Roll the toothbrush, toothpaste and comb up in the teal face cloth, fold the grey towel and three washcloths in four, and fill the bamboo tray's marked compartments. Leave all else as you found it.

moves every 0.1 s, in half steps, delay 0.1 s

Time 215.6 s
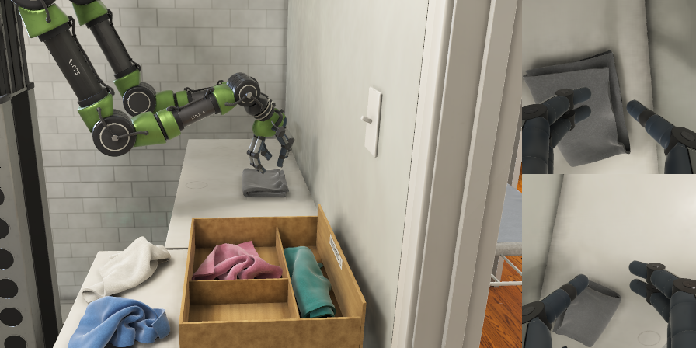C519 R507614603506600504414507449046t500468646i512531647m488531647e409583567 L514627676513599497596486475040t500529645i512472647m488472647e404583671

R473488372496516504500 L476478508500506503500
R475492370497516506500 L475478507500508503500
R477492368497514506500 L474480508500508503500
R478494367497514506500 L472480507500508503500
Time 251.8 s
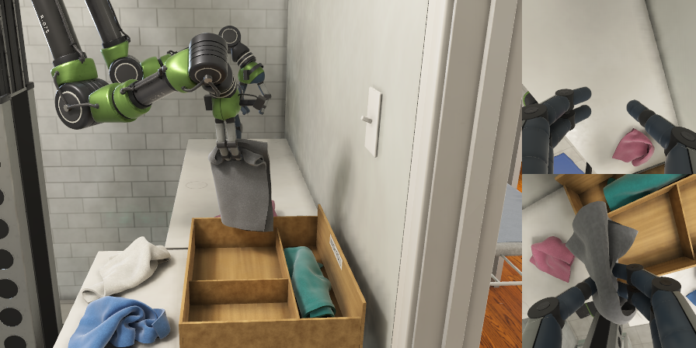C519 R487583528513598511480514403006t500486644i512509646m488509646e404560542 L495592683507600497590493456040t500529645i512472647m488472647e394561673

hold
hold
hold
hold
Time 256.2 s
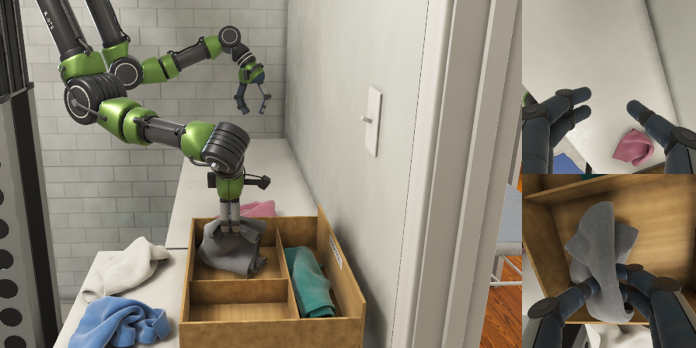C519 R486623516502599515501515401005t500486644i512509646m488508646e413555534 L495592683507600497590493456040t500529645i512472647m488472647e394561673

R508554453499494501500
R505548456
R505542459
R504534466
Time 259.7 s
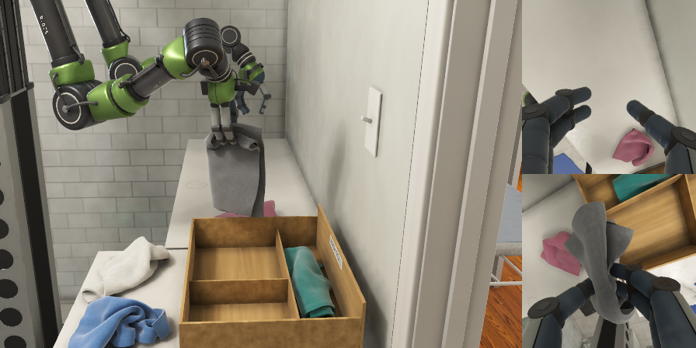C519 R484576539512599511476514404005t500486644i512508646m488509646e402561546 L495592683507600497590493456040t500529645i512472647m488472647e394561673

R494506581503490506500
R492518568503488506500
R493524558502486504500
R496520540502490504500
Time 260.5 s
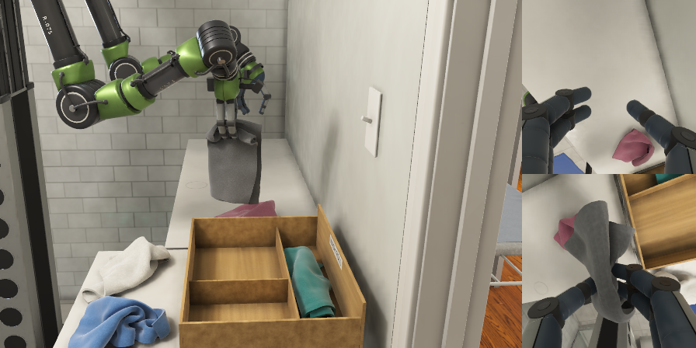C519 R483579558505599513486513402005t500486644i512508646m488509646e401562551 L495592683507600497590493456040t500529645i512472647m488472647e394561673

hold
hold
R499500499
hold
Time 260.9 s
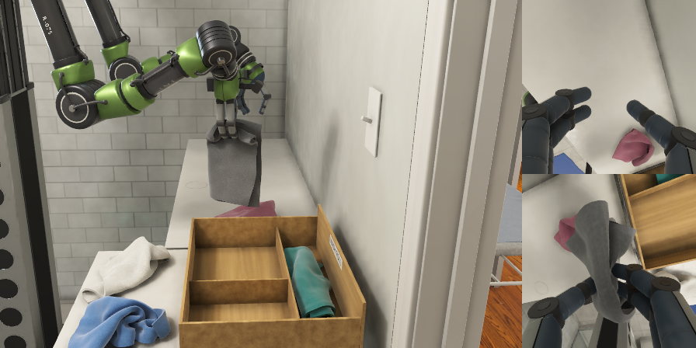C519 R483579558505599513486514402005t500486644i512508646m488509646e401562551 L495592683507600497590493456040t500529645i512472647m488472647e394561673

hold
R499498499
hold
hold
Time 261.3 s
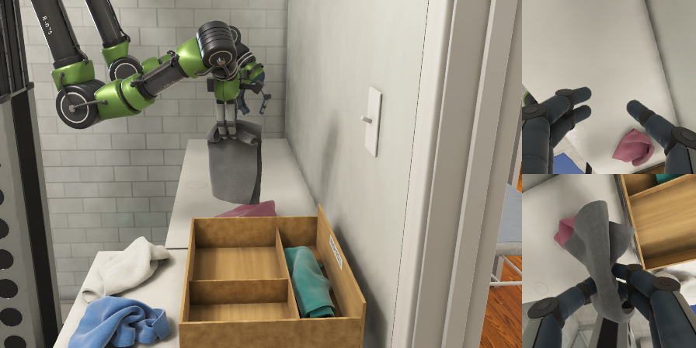C519 R483579558505599513486514402005t500486644i512508646m488509646e401562551 L495592683507600497590493456040t500529645i512472647m488472647e394561673

hold
hold
hold
hold
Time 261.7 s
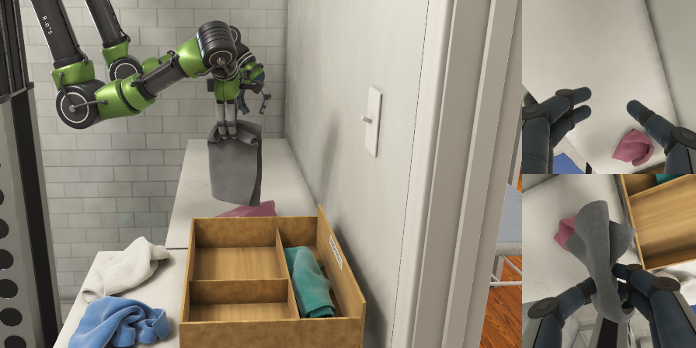C519 R483579558505599513486514402005t500486644i512508646m488509646e401562551 L495592683507600497590493456040t500529645i512472647m488472647e394561673

hold
hold
hold
hold
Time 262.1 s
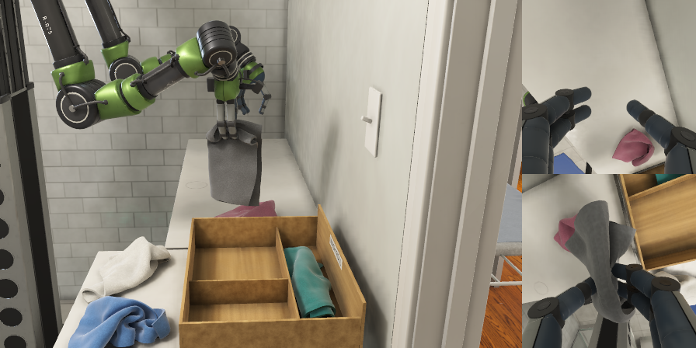C519 R483579558505599513486514402005t500486644i512508646m488509646e401562551 L495592683507600497590493456040t500529645i512472647m488472647e394561673

hold
hold
hold
hold
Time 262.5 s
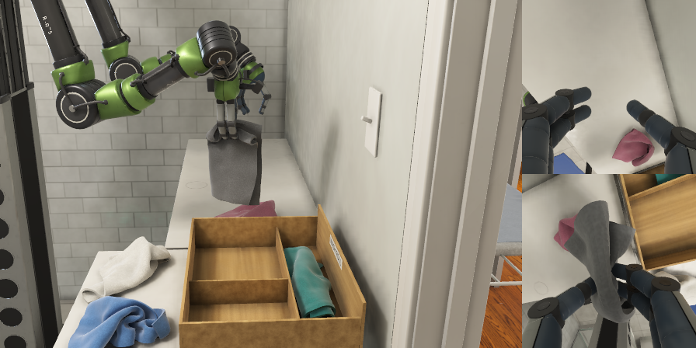C519 R483579558505599513486514402005t500486644i512508646m488509646e401562551 L495592683507600497590493456040t500529645i512472647m488472647e394561673

hold
hold
hold
hold
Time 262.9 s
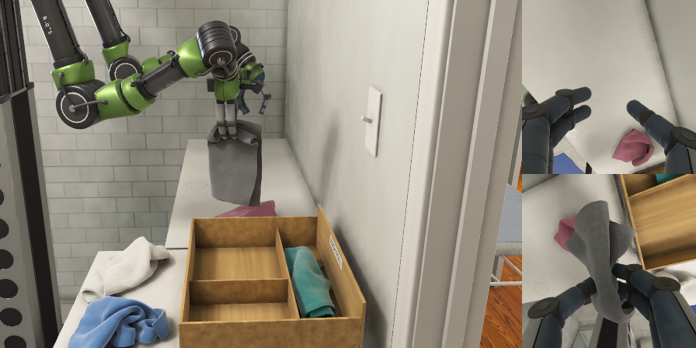C519 R483579558505599513486514402005t500486644i512508646m488509646e401562551 L495592683507600497590493456040t500529645i512472647m488472647e394561673

hold
hold
hold
hold
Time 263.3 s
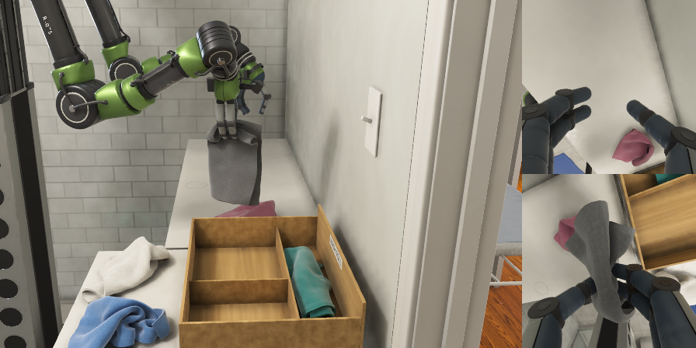C519 R483579558505599513486514402005t500486644i512508646m488509646e401562551 L495592683507600497590493456040t500529645i512472647m488472647e394561673

hold
hold
hold
hold
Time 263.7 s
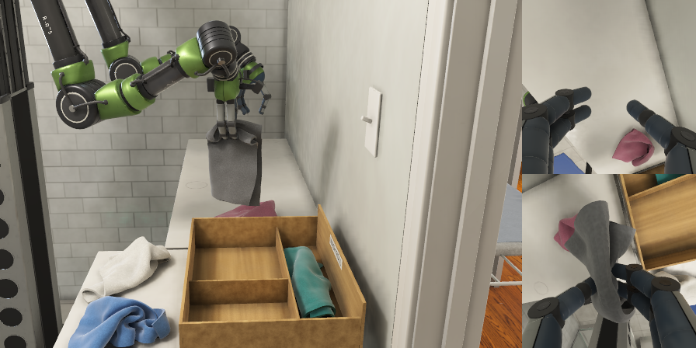C519 R483579558505599513486514402005t500486644i512508646m488509646e401562551 L495592683507600497590493456040t500529645i512472647m488472647e394561673

hold
R497514500500498500500
R496532499501494501500
R497546497500490503500
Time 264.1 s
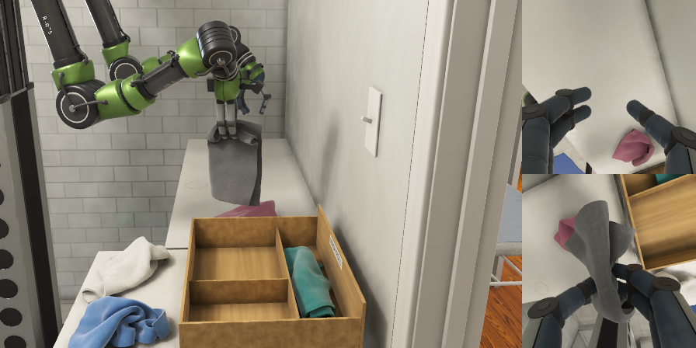C519 R483580558505599513486514402005t500486644i512508646m488509646e401562551 L495592683507600497590493456040t500529645i512472647m488472647e394561673

R497552494500488503500
R497556494501488501500
R497558492500490500500
R498556482500492500500
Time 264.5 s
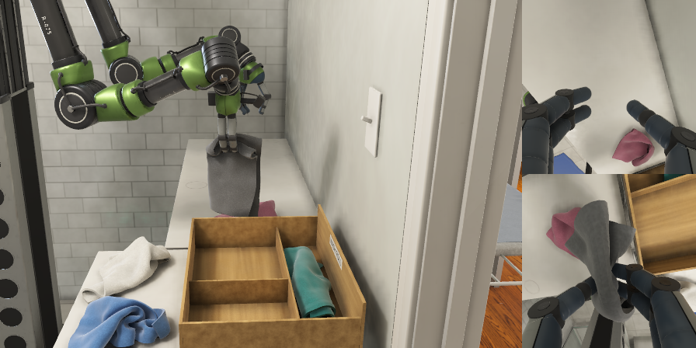C519 R483588557503599514492514401005t500486644i512508646m488509646e400562551 L495592683507600497590493456040t500529645i512472647m488472647e394561673

R497552470499492499500
R499548453500494497500
R501544439500494497500
R504544430500494497500
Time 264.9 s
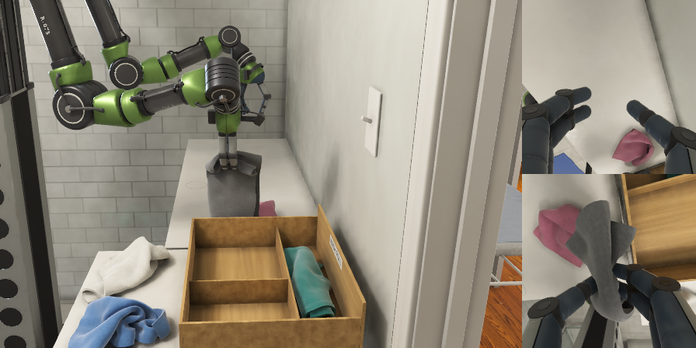C519 R483598553503599514496514401005t500486644i512508646m488508646e399562550 L495592683507600497590493456040t500529645i512472647m488472647e394561673

R504544428
R504546433499494499500
R504548436500494500500
R504548439500494500500
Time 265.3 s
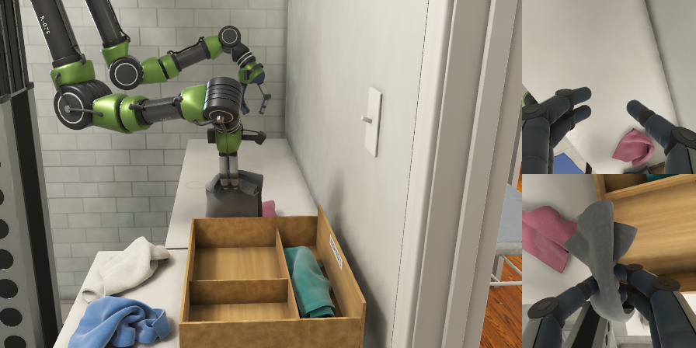C519 R484606541503599514499514401005t500486644i512508646m488508646e402561546 L495592683507600497590493456040t500529645i512472647m488472647e394561673

R504546442
R503546446500496500500
R503542449499496501500
R503540452
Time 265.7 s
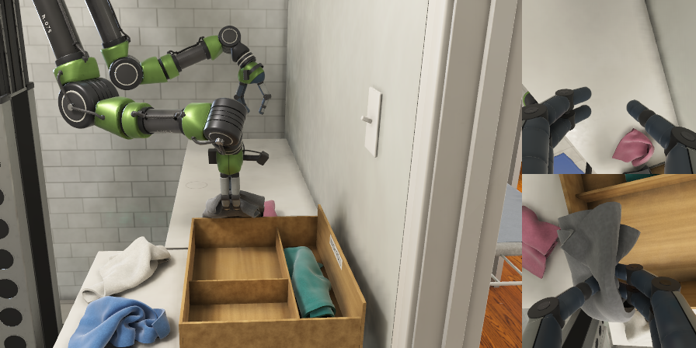C519 R486615531503599515501515401005t500486644i512509646m488508646e406559542 L495592683507600497590493456040t500529645i512472647m488472647e394561673

R505536456497496503500
R502532462499496504500
R501526469
R500516479
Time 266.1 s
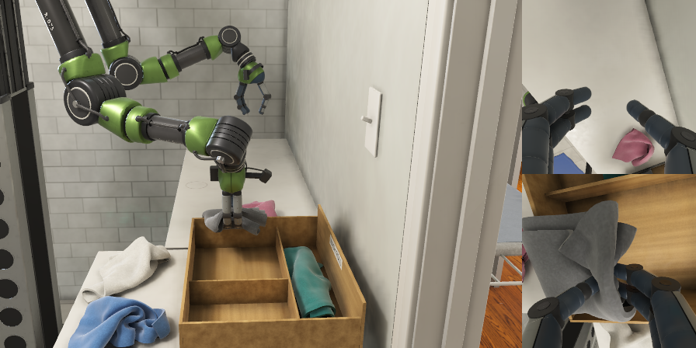C519 R487622523501599514503514401005t500486644i512509646m488508646e411556538 L495592683507600497590493456040t500529645i512472647m488472647e394561673

hold
hold
hold
hold
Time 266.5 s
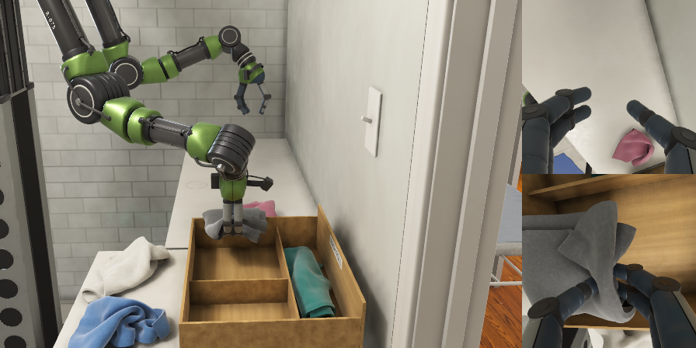C519 R487624520500599514503514401005t500486644i512509646m488508646e413555536 L495592682507600497590493456040t500529645i512472647m488472647e394561673

hold
hold
R497500500500498500500
hold
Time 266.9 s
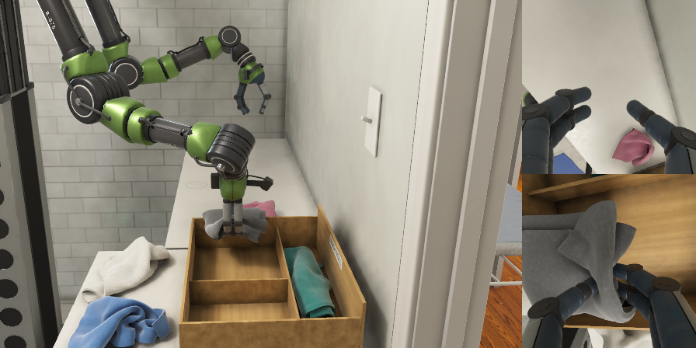C519 R487624520500599514503514401005t500486644i512509646m488508646e413555536 L495592683507600497590493456040t500529645i512472647m488472647e394561673

hold
hold
hold
R499498501
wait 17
R498500490
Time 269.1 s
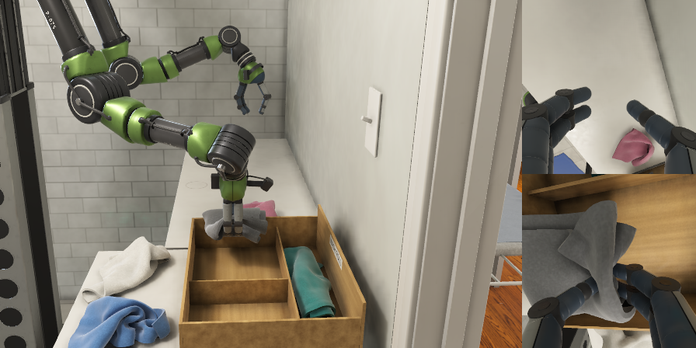C519 R487624520500599514504514401005t500487644i512509646m488508646e413555536 L495592683507600497590493456040t500529645i512472647m488472647e394561673

R500504479
R503510467499498501500
R502516462
R504518457497496500500
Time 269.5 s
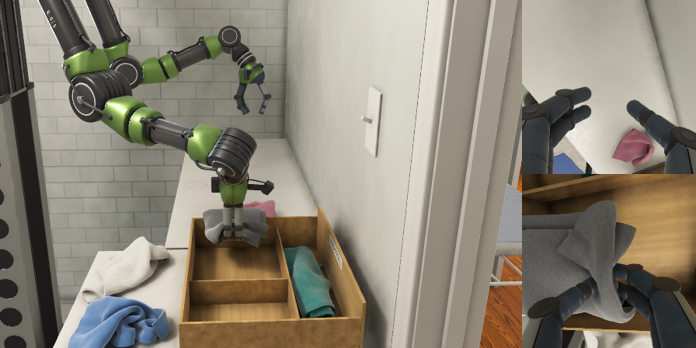C519 R487625517499599514504514401005t500487644i512509646m488508646e415554534 L495592683507600497590493456040t500529645i512472647m488472647e394561673

R503522455
R503522452
R503526455500498500500
R502526459
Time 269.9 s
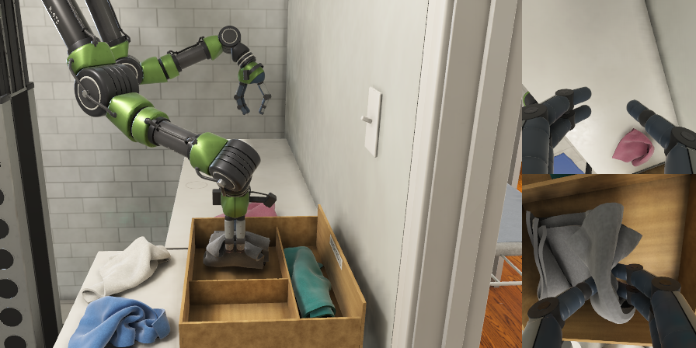C519 R488630508499599513505513401005t500487644i512509646m488508646e421548527 L495592683507600497590493456040t500529645i512472647m488472647e394561673

R502526462
R501524466
R500520473499498499500
R496510483
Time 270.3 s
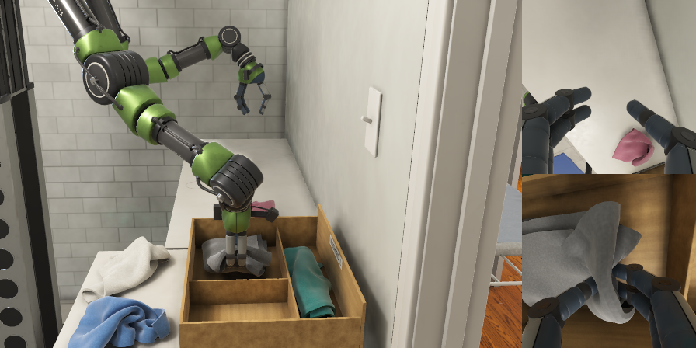C519 R489635502499599514505514401005t500487644i512509646m488508646e427542521 L495592682507600497590493456040t500529645i512472647m488472647e394561673

hold
R497498500
hold
hold
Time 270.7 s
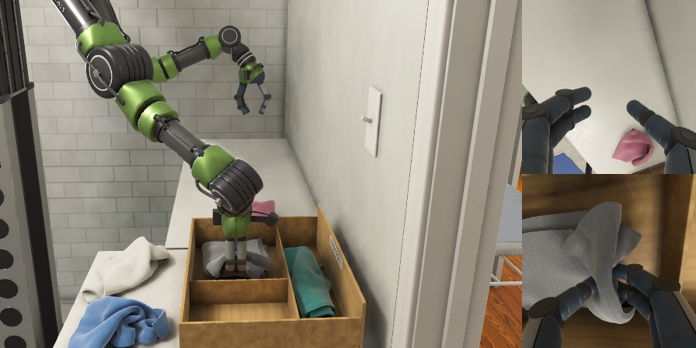C519 R489636500499599513506513401005t500487644i512509646m488508646e430538518 L495592682507600497590493456040t500529645i512472647m488472647e394561673

hold
R499504501e527464482
R496508502e544440470
R493506502e540444471
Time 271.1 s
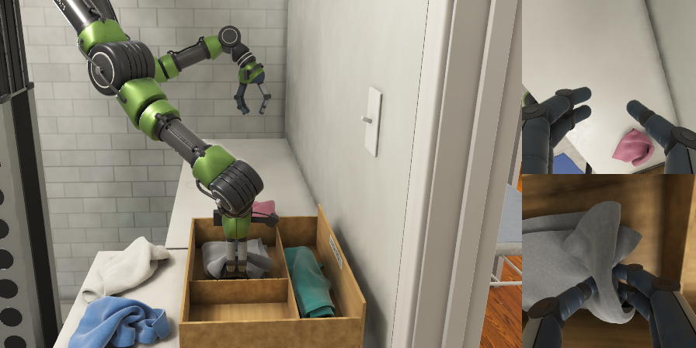C519 R489637500499599513506513401005t500487644i512509646m488508646e431536517 L495592682507600497590493456040t500529645i512472647m488472647e394561673

R492502503e521470486
Re507492495
hold
hold
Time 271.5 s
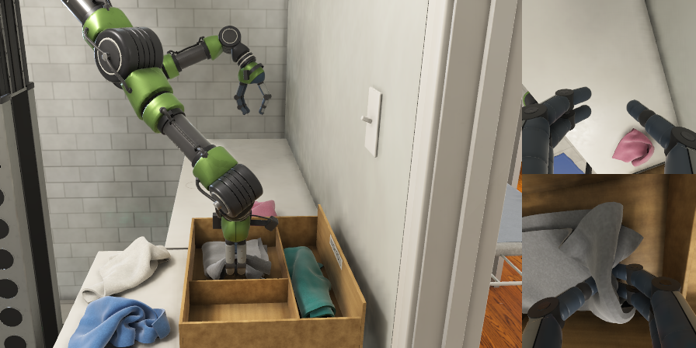C519 R489638500499599513506513401005t500487644i512509646m488508646e436529514 L495592682507600497590493456040t500529645i512472647m488472647e394561673

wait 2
R496496504500500500500t500526486i500480490m500481490
Rt500512494i500494496m500494496
Rt500495500i500509500m500510500
Rt500489501i500514500m500515500
Rt500487502i500514501m500514501
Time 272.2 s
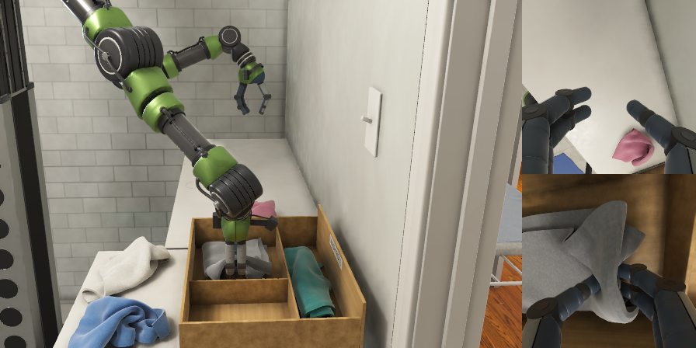C519 R489638500499599513506513401013t500484644i512514646m488514646e436529514 L495592682507600497590493456040t500529645i512472647m488472647e394561673

Rt500489501i500511500m500511500
Rt500496500i500504500m500504500
Rt500501500i500499500m500499500
Ri500498500m500498500
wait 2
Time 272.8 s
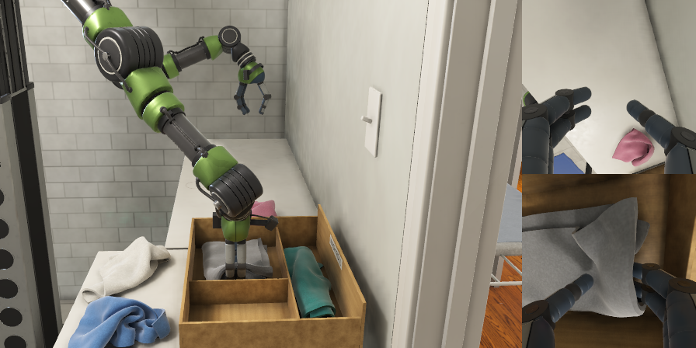C519 R489638500499599513506513401033t500474645i512525646m488525647e436529514 L495592682507600497590493456040t500529645i512472647m488472647e394561673

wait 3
Re512484492 L499502501
Re521472486 L499504501
Re522472485 L499506501
Re515484489 L497506500
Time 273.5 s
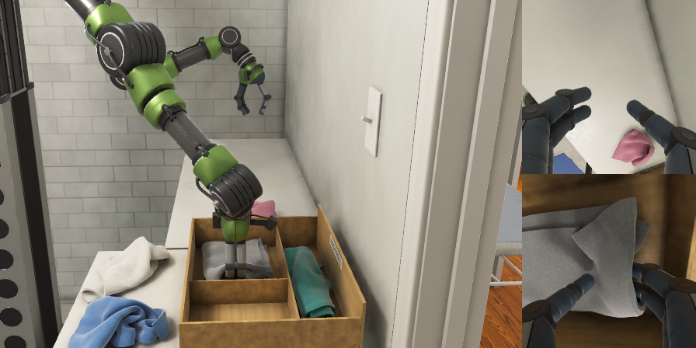C519 R489638500499599513506513401033t500475645i512524646m488524647e438527512 L495592682507600497590493456040t500529645i512472647m488472647e394561673

R497496500e507498495 L496506502
Re501504499
hold
hold
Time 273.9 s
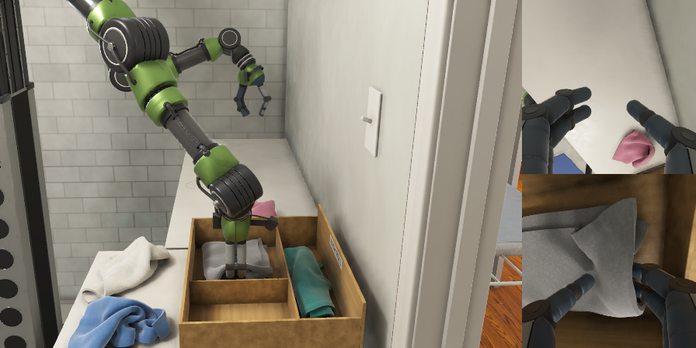C519 R489638500499599513506513401033t500475645i512524646m488524647e440524511 L495593682507600497590493456040t500529645i512472647m488472647e394562673

R496496504
hold
hold
L499498501
hold
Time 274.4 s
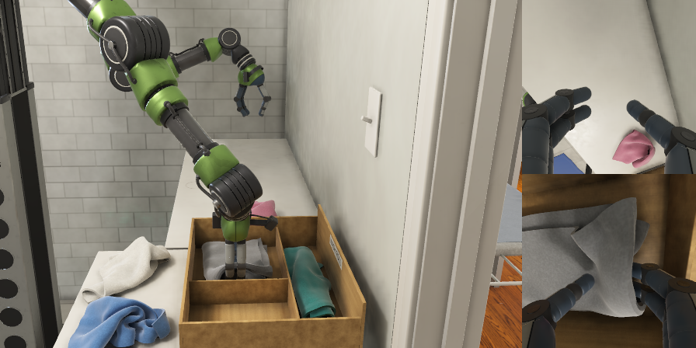C519 R489638500499599513506513401033t500475645i512524646m488524647e440524511 L495593682507600497590493456040t500529645i512472647m488472647e394562673

Rt500494500i500506500m500506500
Rt500488500i500512500m500512500
hold
Rt500493500
hold
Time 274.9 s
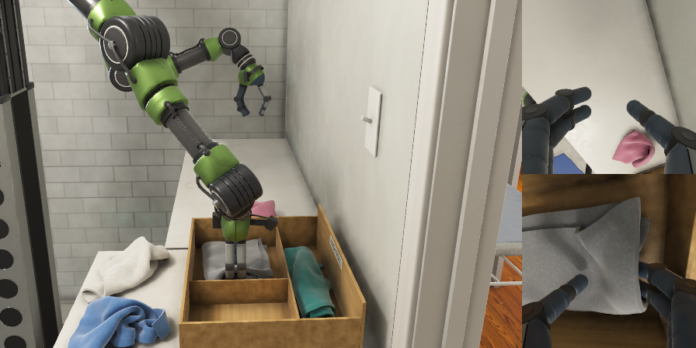C519 R489638500499599513506513401051t500465645i512534646m488534647e440523511 L495593682507600497590493456040t500529645i512472647m488472647e394562673

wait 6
R497496503
hold
hold
R497494503 L499498501
R497484503e496498504 L499486501e504488501
R497466503e496480504 L499468501e504470501
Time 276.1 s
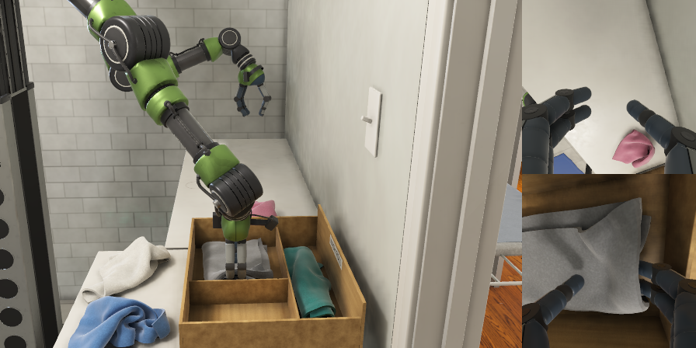C519 R489638500499599513506514401056t500463645i512536646m488536647e440523511 L495593682507600497590493456040t500529645i512472647m488472647e394562673

R496448504500500500500e499456501 L497450503e504452501
R493436505e500446500 L496440502e504444501
R494436503e500444500 L496440502e504442501
R496444502e495456506 L496448502e503444500
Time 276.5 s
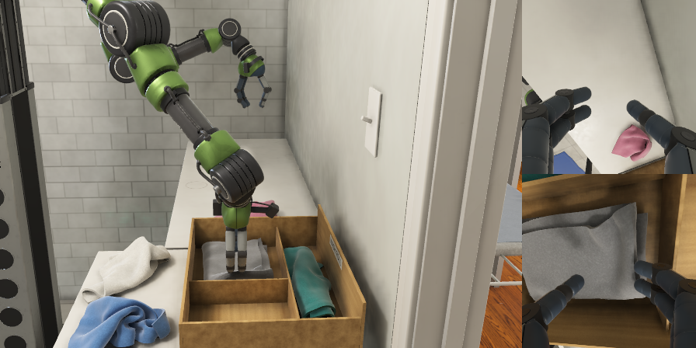C519 R489629500499599514506514401056t500463645i512536646m488536647e440517511 L495585682507600497590493456040t500529645i512472647m488472647e394556673

R496460502e495474506 L499464501e503460500
R496480504e496490504
R496492504e499500501 L499494501
Re500504500
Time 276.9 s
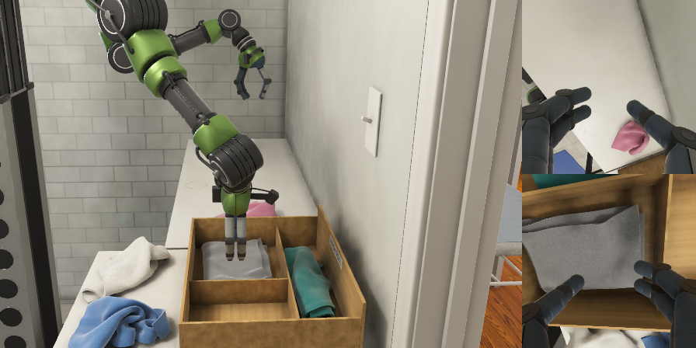C519 R489624500499599514506514401056t500463645i512536646m488536647e440510511 L495579682507600497590493456040t500529645i512472647m488472647e394548673

hold
hold
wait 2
R500496506
R509494508
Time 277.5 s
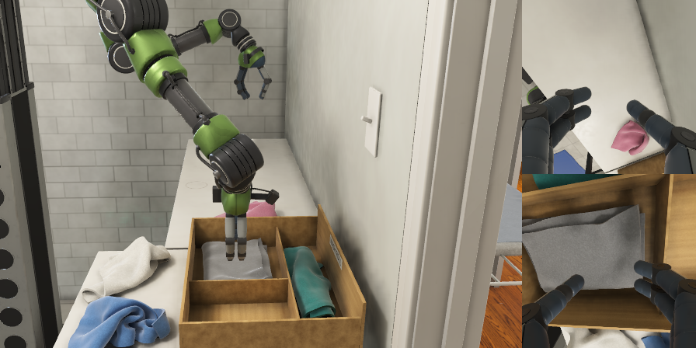C519 R489624500499599514506514401056t500463645i512536646m488536647e440510511 L495579682507600497590493456040t500529645i512472647m488472647e394548673

R518494513497502500500
R525492517496504502500
R532488524494504500500
R540486533494504500500e496534540
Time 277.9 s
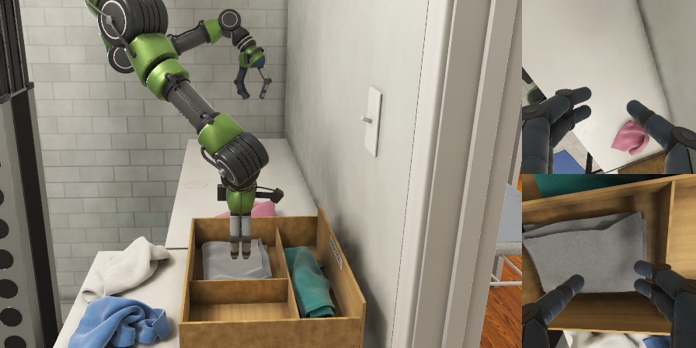C519 R492623502498599513505513401056t500463645i512536646m488536647e439513514 L495579682507600497590493456040t500529645i512472647m488472647e394548673

R546480542494506500500e492542547
R546476550493506502500e484550556
R545470560492506500500e483548557
R543464572493506499500e480548560
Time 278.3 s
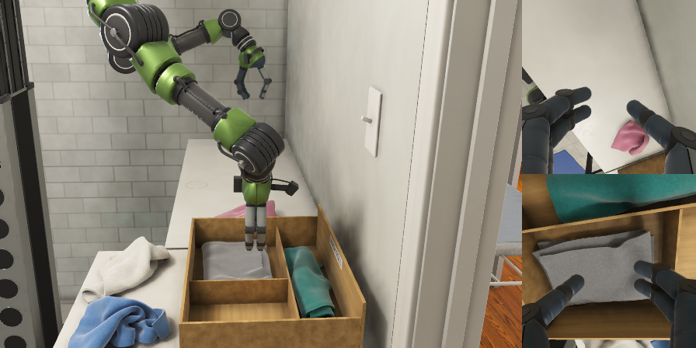C519 R500621508498600509502509400056t500463645i512536646m488536647e438520521 L495579682507600497590493456040t500529645i512472647m488472647e394549673

R538456580496508499500
R533450589496508499500
R523444594496508499500
R513440598497506497500
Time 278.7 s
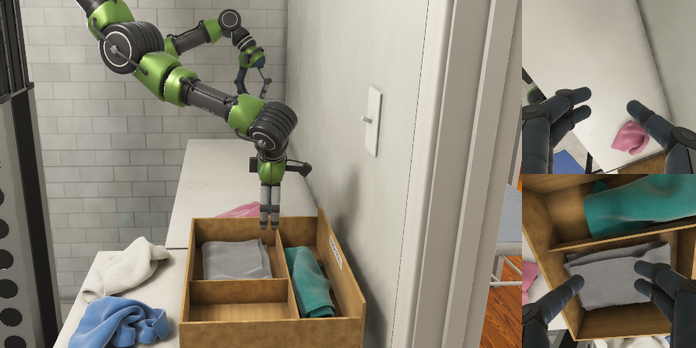C519 R507614520498600505498505400056t500463645i512536646m488536647e433529532 L495579682507600497590493456040t500529645i512472647m488472647e394548673

R503436600499506499500
R494432602499506499500
R484432601501506499500
R474432598501504499500
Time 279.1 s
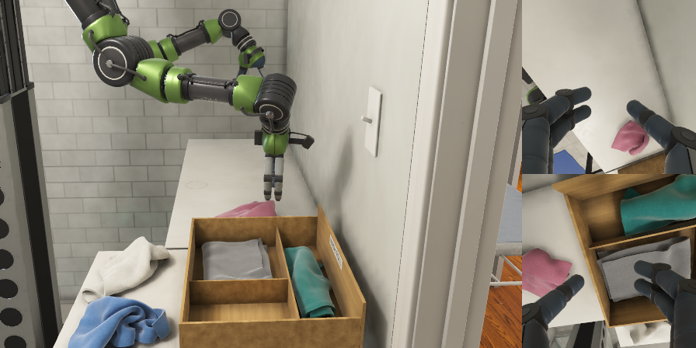C519 R509604537499600503494503400056t500463645i512536646m488536647e426537542 L495579683507600497590493456040t500529645i512472647m488472647e394548673

R468436589501504499500
R463440580501504499500
R462446571
R463452561503502500500
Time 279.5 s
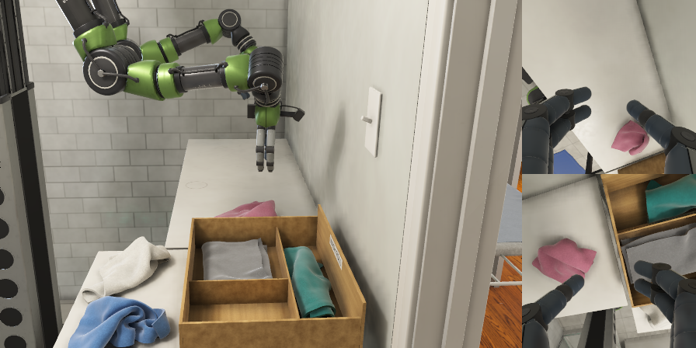C519 R504593553500600503491503400056t500463645i512536646m488536647e417542549 L495579683507600497590493456040t500529645i512472647m488472647e394548673

R466460550
R471468538
R477478525
R488486513
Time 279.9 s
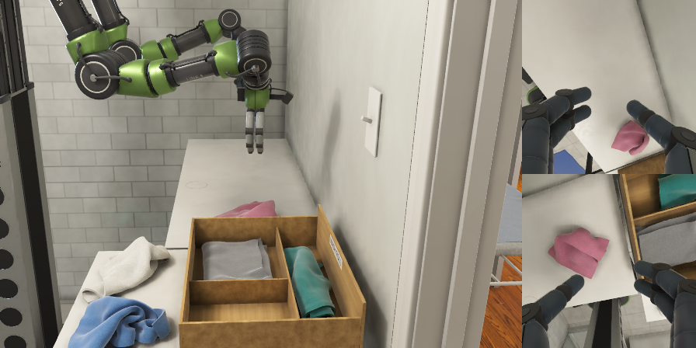C519 R499586562501600504490504401056t500463645i512536646m488536647e412545552 L495579683507600497590493456040t500529645i512472647m488472647e394548673

hold
hold
hold
hold
hold
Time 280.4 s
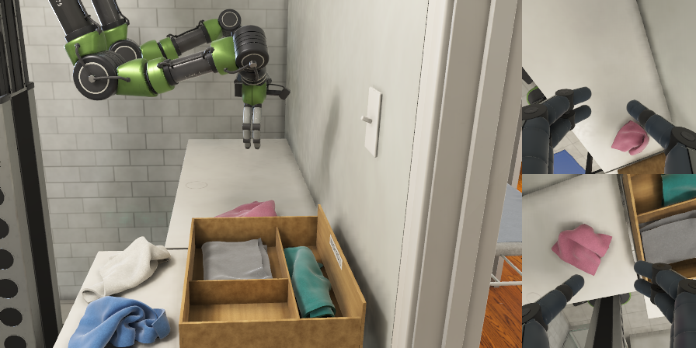C519 R497584564500600505490505401056t500463645i512536646m488536647e411545553 L495579683507600497590493456040t500529645i512472647m488472647e394548673

R499500499
hold
hold
R499500499
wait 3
R497502500 L497502500
R497512500e501512499 L497512500e503512500
R497526500e501528499 L497526500e503528500
